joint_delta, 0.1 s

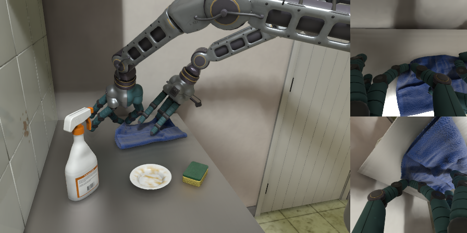R joints -31 90 0 41 -27 31 -78, 896 422 57, 41 29 -86, -58 81 0, 2, tips 0 -17 232, 37 139 224, 0 13 233, -37 139 225. L joints 38 62 13 54 -9 36 42, 918 608 57, 45 -12 -89, -25 -97 0, 4, tips 0 21 232, 37 -140 224, 0 -11 233, -37 -140 224. Torso joints 262. Camera -133 973 553, 78 -48 -39, -50 -86 5

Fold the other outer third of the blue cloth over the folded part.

R502487501526499485500498t500502499i500501500m500498500r500501499 L512490510522503485486496t500497499i500500500m500502499r500499500
